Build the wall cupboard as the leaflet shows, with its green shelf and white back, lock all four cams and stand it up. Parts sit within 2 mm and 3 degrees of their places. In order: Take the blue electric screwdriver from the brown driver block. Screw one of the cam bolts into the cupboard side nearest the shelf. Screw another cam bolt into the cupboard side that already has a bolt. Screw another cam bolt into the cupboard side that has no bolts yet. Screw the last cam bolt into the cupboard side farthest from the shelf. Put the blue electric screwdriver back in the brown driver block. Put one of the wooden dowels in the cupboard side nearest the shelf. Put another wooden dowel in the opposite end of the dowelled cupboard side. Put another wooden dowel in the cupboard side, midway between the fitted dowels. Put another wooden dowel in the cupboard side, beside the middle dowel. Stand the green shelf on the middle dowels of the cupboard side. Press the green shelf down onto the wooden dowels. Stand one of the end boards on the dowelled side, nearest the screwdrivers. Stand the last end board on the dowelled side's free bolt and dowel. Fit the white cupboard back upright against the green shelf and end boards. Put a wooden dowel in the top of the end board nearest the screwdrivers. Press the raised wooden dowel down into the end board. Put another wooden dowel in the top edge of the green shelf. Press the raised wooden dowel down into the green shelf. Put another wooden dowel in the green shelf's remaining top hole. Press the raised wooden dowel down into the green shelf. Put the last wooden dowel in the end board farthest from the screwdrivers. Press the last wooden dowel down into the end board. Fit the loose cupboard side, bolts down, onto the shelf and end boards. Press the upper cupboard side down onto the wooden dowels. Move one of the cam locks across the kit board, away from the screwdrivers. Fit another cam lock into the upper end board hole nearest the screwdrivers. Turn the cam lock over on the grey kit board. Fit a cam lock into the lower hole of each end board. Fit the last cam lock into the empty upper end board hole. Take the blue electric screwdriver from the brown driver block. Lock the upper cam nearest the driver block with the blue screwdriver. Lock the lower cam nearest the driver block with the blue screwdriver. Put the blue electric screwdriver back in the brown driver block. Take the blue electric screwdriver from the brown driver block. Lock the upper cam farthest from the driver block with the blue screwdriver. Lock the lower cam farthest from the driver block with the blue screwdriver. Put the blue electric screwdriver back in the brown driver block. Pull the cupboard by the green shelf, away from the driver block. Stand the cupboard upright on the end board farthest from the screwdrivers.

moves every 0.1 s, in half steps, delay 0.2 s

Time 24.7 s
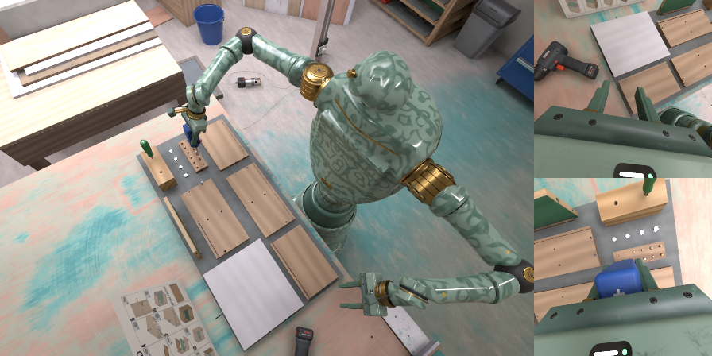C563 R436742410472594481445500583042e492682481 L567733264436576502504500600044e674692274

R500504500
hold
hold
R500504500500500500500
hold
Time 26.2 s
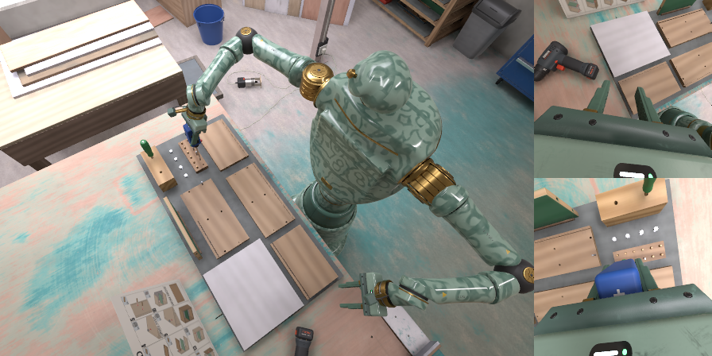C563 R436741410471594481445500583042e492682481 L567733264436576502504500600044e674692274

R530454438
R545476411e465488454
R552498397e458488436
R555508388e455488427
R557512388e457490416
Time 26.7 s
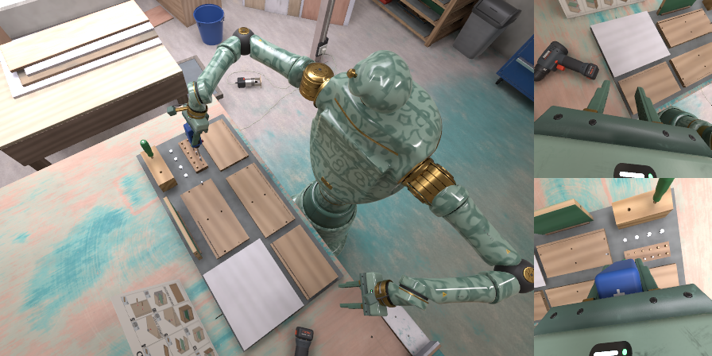C563 R442729399471594481445500583042e488679476 L567733264436576502504500600044e674692274

R557510390e460492408
R559510390e466490404
R559510390
R557508390
R557510390
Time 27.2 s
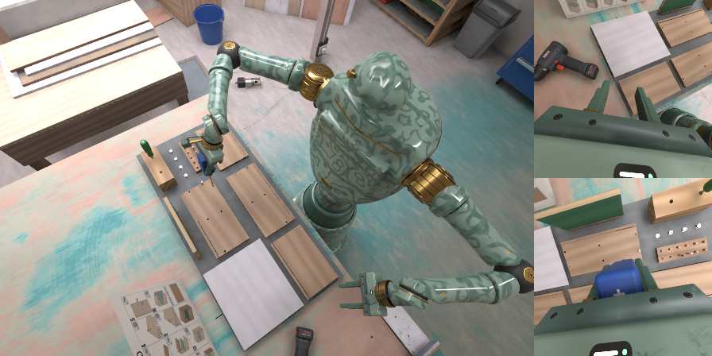C563 R456733370471594482445500584042e477677453 L567733264436576502504500600044e674692274

R555510390
R557510388
R557510390498500502500
R555508390
R554508397
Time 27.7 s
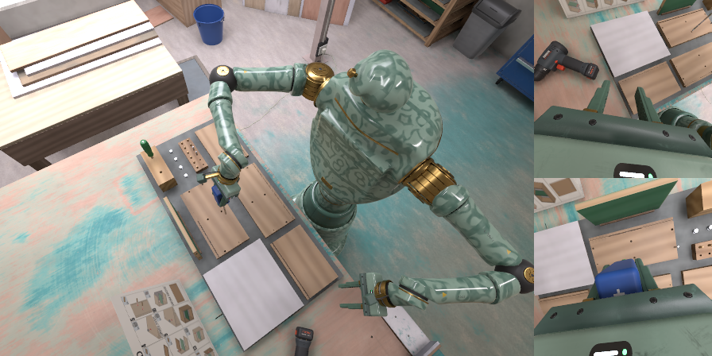C563 R471736341472594482445500584042e474676422 L567733264436577502504500600044e674691274

R543504417
R529502446
R513500475
R504498494
hold
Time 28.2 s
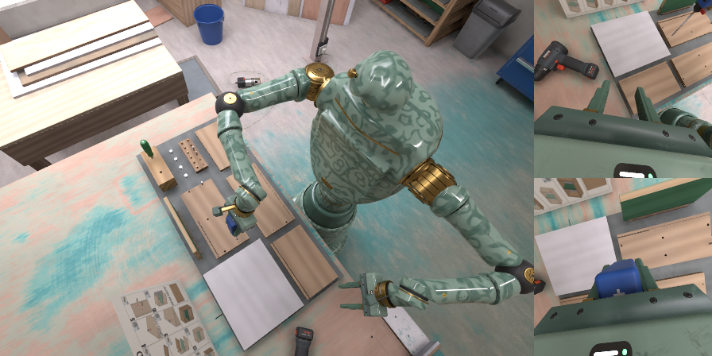C563 R483739318471594481445500584042e481677398 L567733264436577502504500600044e674691274

hold
hold
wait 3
R500504502
R502510502502498498500
R502508502
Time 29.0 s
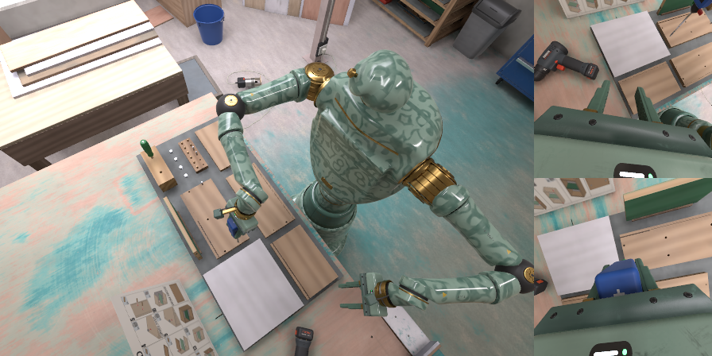C563 R483739317471594481445500584042e481677397 L567733264436576502504500600044e674691274

R502502502500500500500
R500500502
R500500502
R500502500
R502504500
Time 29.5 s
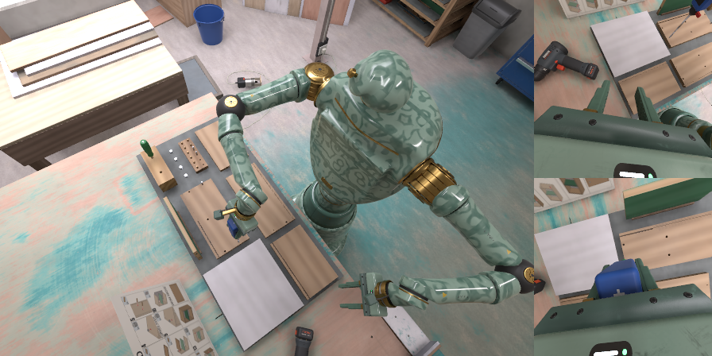C563 R484741317472594481445500583042e481678397 L567733264436576502504500600044e674691274

R502506502
R502506502
R500508502
hold
hold
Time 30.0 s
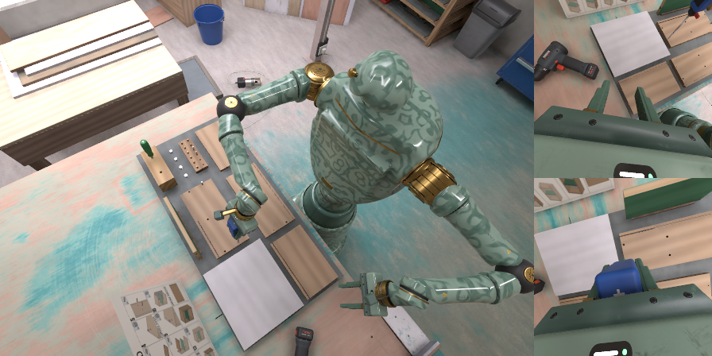C563 R484742317471594481445500583042e481679397 L567733264436576502504500600044e674691274

hold
R500504502
R500498500
R500494502
R502490502
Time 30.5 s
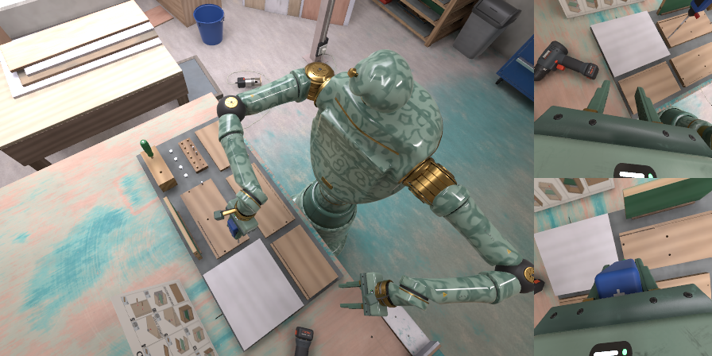C563 R484742317472594481445500583042e481679397 L567733264436576502504500600044e674691274

hold
hold
hold
R500500500
R500502502
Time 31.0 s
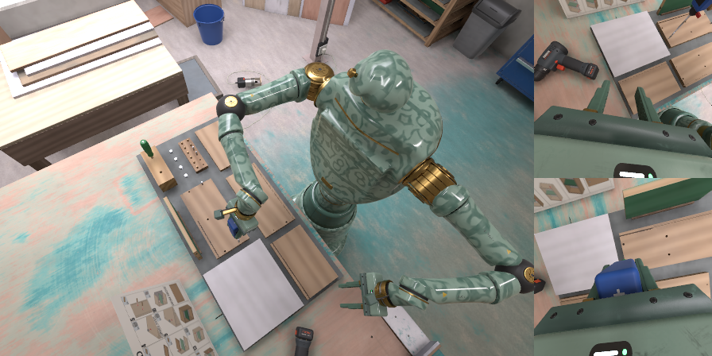C563 R484741317472594481445500583042e481678397 L567733264436576502504500600044e674691274

R502504502
R502506502
R502506500
R500508502
hold
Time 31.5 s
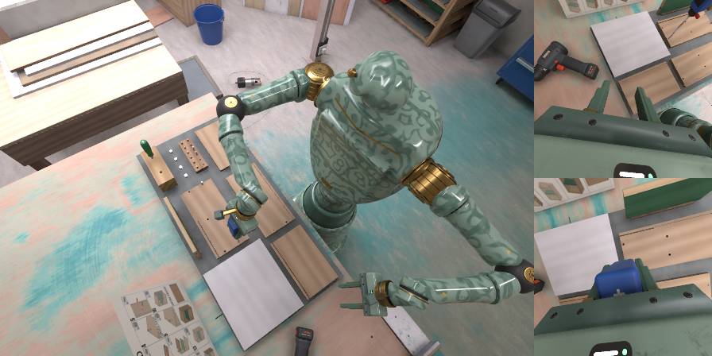C563 R484742317471594481445500583042e481679397 L567733264436576502504500600044e674691274

hold
hold
R500502502
R498498502
R498494500
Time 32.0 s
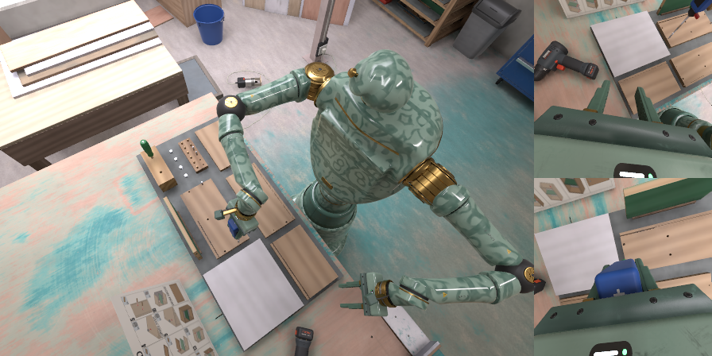C563 R484742317472594481445501583042e481679397 L567733264436576502504500600044e674691274

R496490498
hold
hold
hold
R500500502
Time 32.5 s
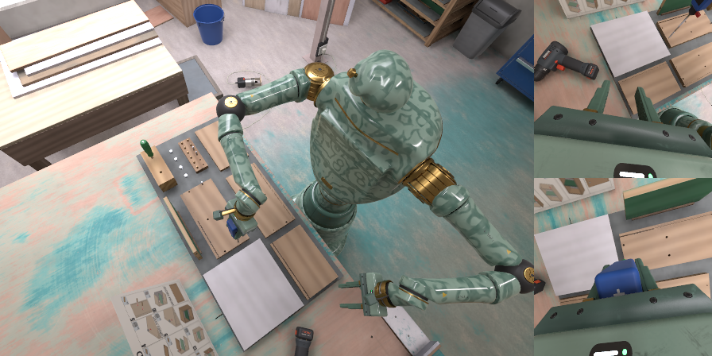C563 R483741317472594481445500583042e481679397 L567733264436576502504500600044e674691274

R500502502
R502504502
R502506500
R502506500
R500508502
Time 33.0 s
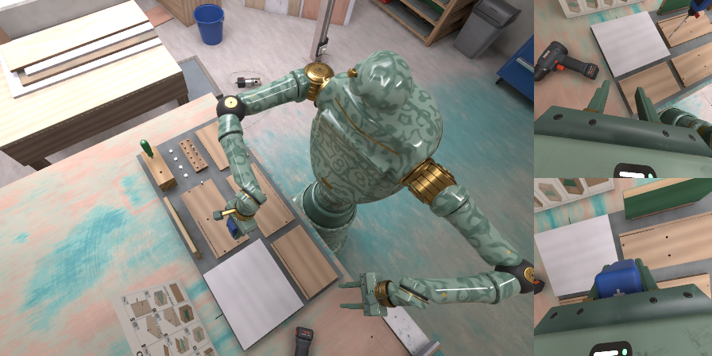C563 R483742317471594481445500583042e481679397 L567733264436576502504500600044e674691274

hold
R500510502
hold
hold
hold
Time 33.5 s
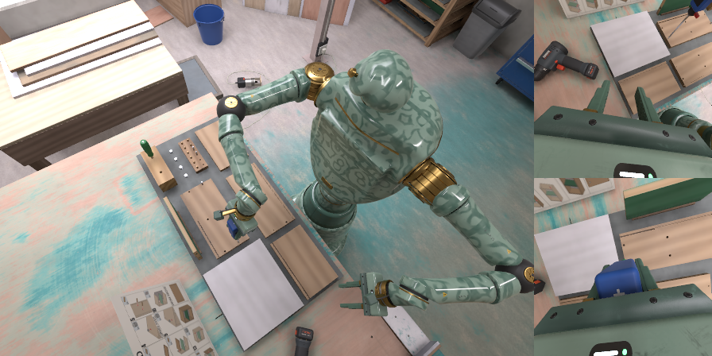C563 R483742317471594481445500583042e481679397 L567733264436576502504500600044e674691274

hold
R498504500
R498498500
R500494502
R504490502
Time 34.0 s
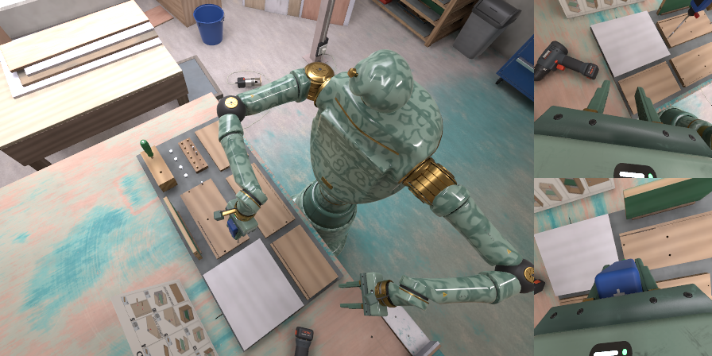C563 R483742317472594481445500583042e482679397 L567733264436576502504500600044e674691274

hold
hold
hold
R500500500
R502504502
R502506502
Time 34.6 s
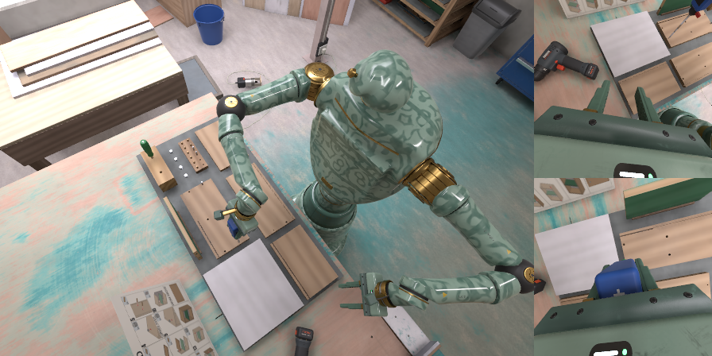C563 R484741317472594481445500583042e482678397 L567733264436576502504500600044e674691274

R502506502
R500504500
R500502500
R500504502
hold
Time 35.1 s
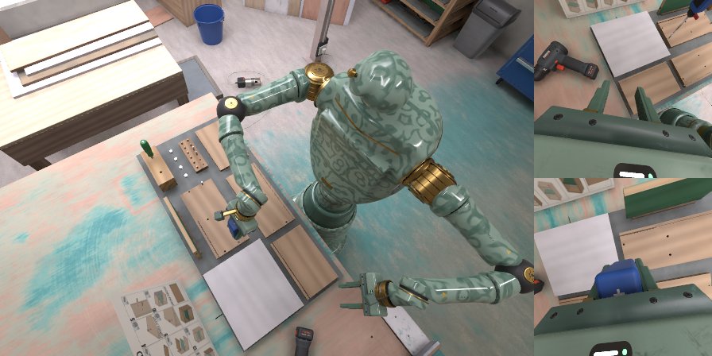C563 R484742317472594481445500583042e482679396 L567733264436576502504500600044e674691274

hold
hold
R500504500
R500510500
R500514500
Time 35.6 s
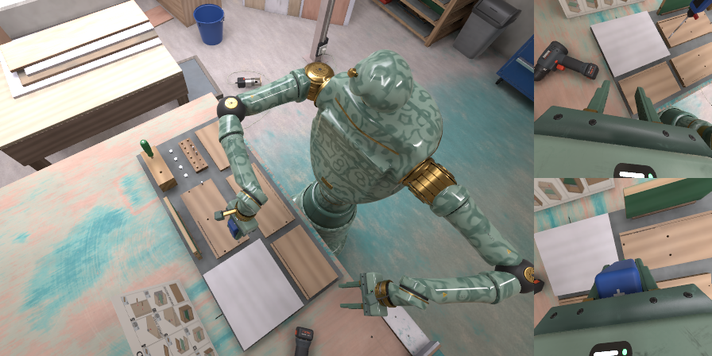C563 R484743317471594481445500583042e482680397 L567733264436576502504500600044e674691274

R500518502
R500518502
hold
R498520500
hold
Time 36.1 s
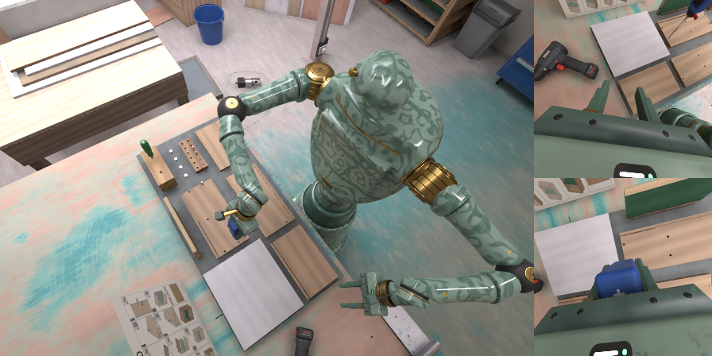C563 R484743317471594481444500583042e482680396 L567733264435576502504500600044e674691274

hold
hold
R500518502
R500518502
hold
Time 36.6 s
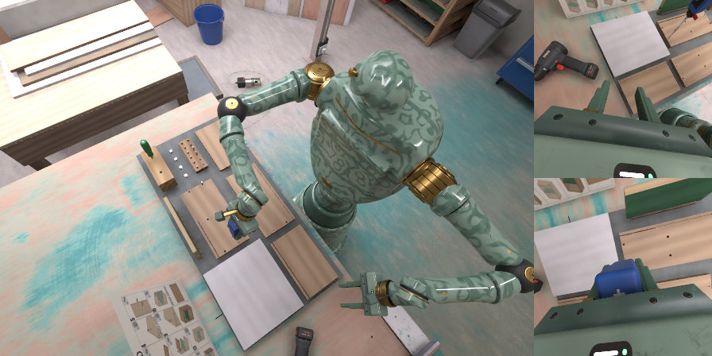C563 R484743317471594481444499583042e482680396 L567733264436576502504500600044e674691274

R498518500
R498520500
hold
hold
hold
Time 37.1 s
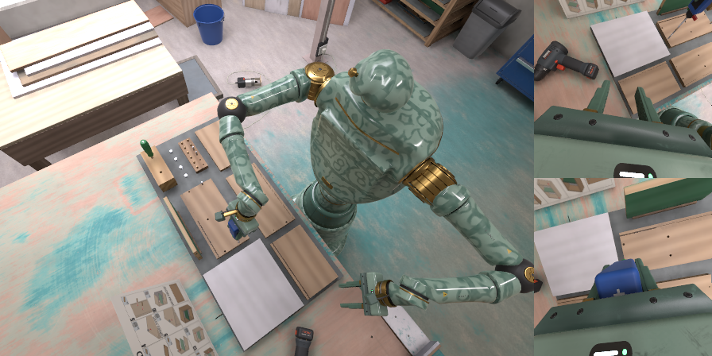C563 R484744317471594481444499583042e482680396 L567733264435576502504500600044e674691274

R500520500
hold
hold
hold
R498520502
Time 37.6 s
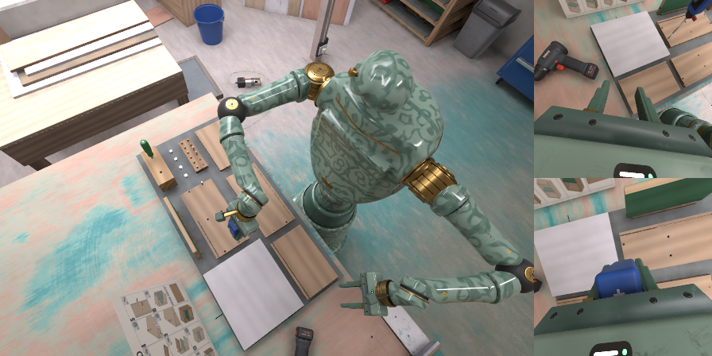C563 R484744317471594481444499583042e482681396 L567733264435576502504500600044e674691274

hold
hold
hold
R500520500
hold
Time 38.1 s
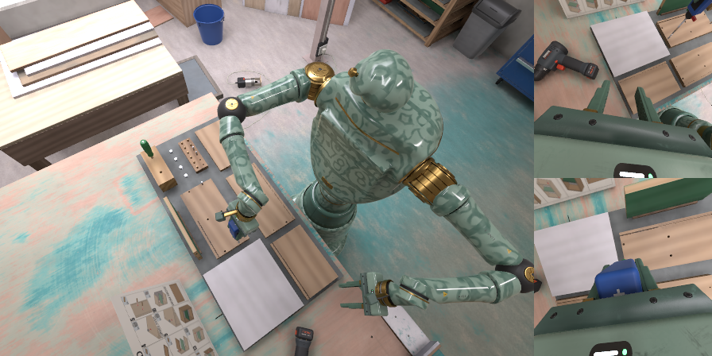C563 R484744317471594481444499583042e482681396 L567733264435576502504500600044e674691274

hold
R498520502
hold
R498520500
hold
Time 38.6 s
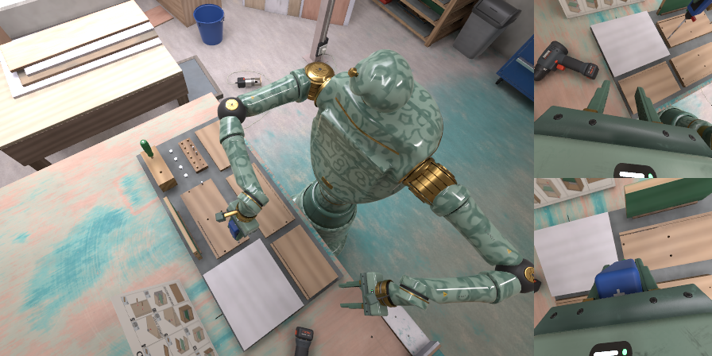C563 R484744317471594481443499582042e482681396 L567733264435576502504500600044e674691274

hold
hold
R498510502
R498498502
R500484500
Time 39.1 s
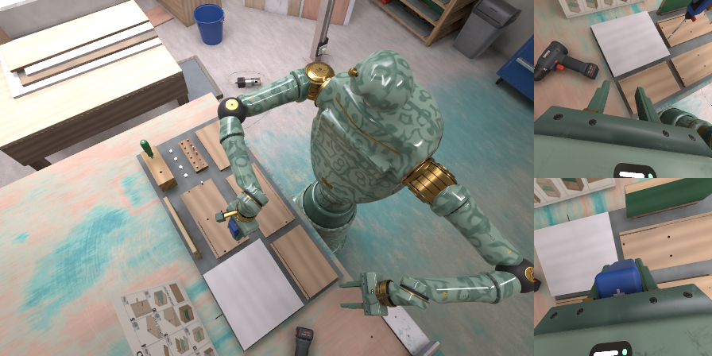C563 R484744317471594481443499582042e482681396 L567733264435576502504500600044e674691274

R498470506
R484456533
R466454568
R450470597
R443490614
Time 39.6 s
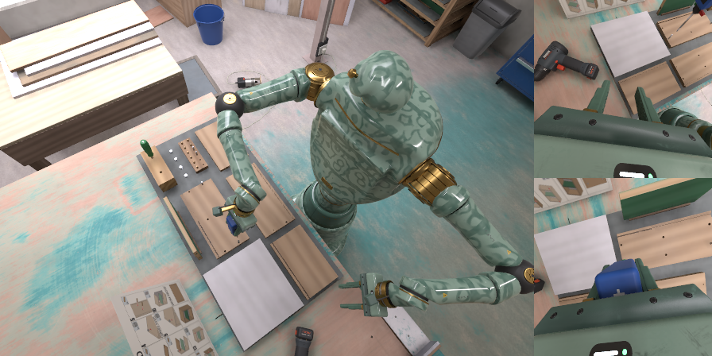C563 R482738321471594481445500583042e480678399 L567733264435576502504500600044e674691274

R439502618
R439504620
R439504622
R439502620
R437502622
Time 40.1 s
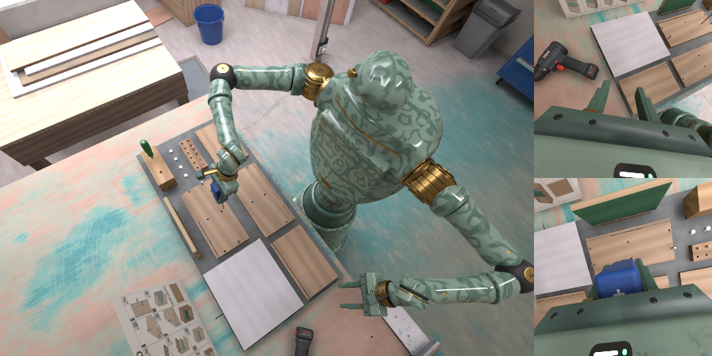C563 R467737350471594481444500583042e474677429 L567733264435576502504500600044e674691274

R439504622
R439504622
R439502620
R439502620
R441502618
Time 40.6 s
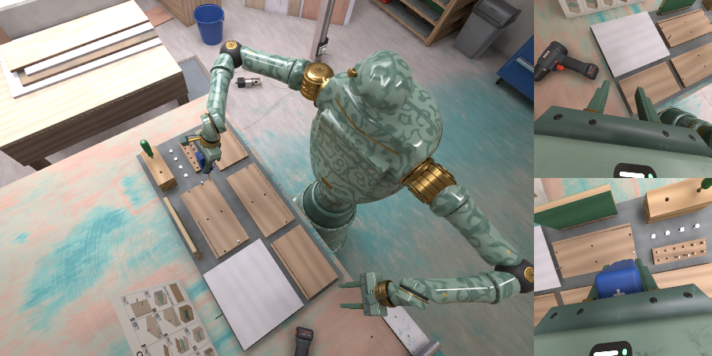C563 R450738381471594481444500583042e480680460 L567733264435576502504500600044e674691274

R441502618
R443502612
R455500589
R470498560
R486498529
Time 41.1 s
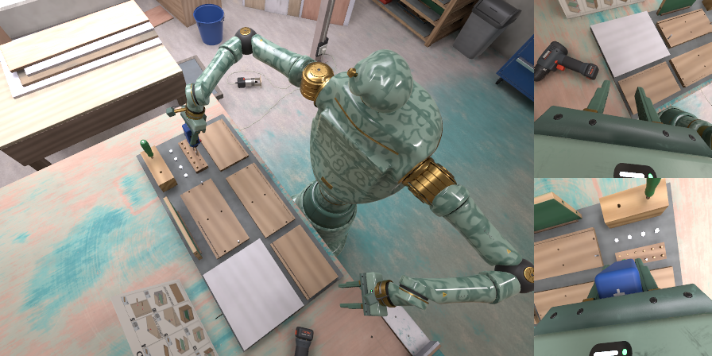C563 R436739409471594481444500583042e492681480 L567733264436576502504500600044e674691274

hold
hold
hold
hold
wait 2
R502500500
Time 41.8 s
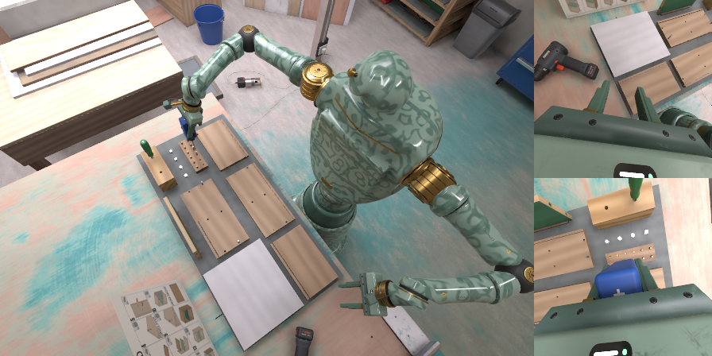C563 R432739417471594481445500583042e494681483 L567733264436576502504500600044e674691274

R500504500
R500508502
R500510502
R502508500
R502506500
R502504500
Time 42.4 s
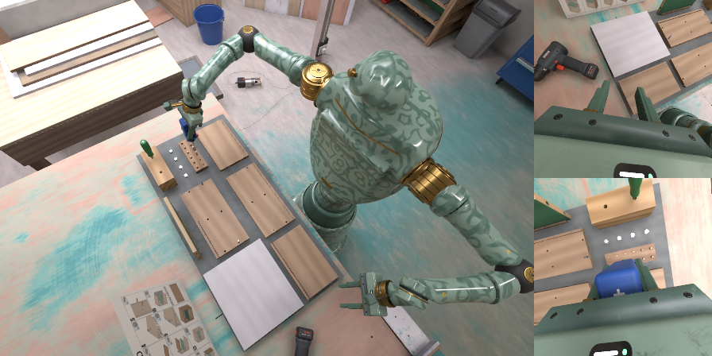C563 R432741417471594481445500583042e494682483 L567733264436576502504500600044e674691274

R502506500
hold
R500508502
R500508502
hold
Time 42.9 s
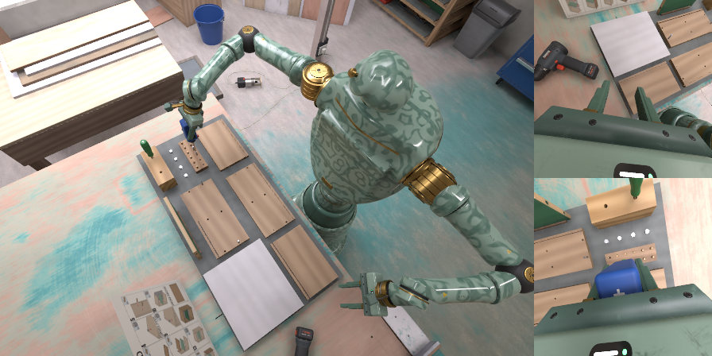C563 R432742416471594481445499583042e494682483 L567733264436576502504500600044e674691274

hold
hold
R500504500500502500500
hold
hold
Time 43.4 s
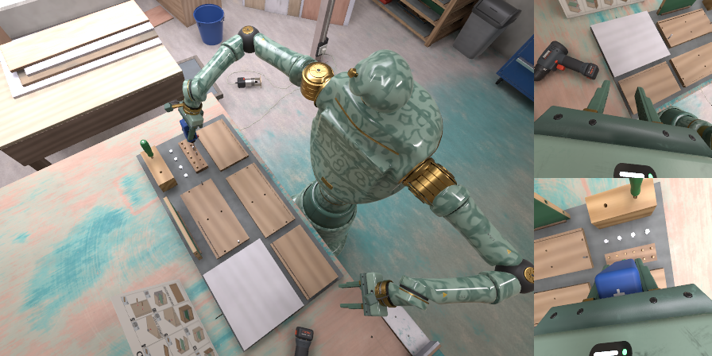C563 R432742417471594481445500583042e494682483 L567733264436576502504500600044e674691274

R500504502
R500502502
R500492502
R500476500
R500454500
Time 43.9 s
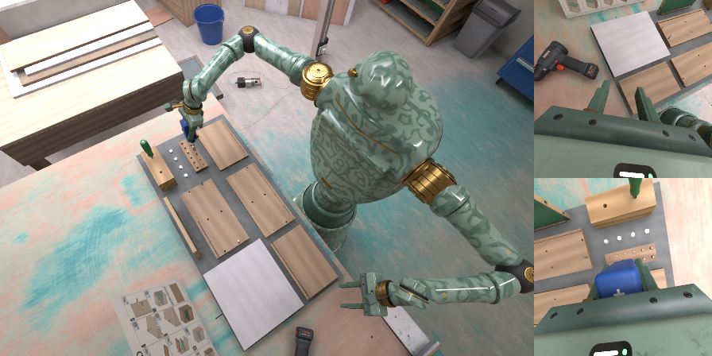C563 R432743417471594481445500584042e494682483 L567733264436576502504500600044e674691274

R504442498
R525442476
R547452451
R570472428
R585494413
